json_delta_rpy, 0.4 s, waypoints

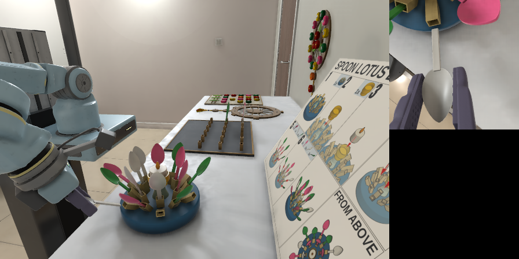R 419 -424 82, 28 34 -90, 78 -63 0, 31. Camera 663 -674 315, -21 92 -33, 98 21 -4

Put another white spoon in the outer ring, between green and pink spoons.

{"arm": {"position": {"x": 1.3, "y": 3.2, "z": -0.8}, "rotation": {"roll": 0.1, "pitch": 0.0, "yaw": 0.0}}}
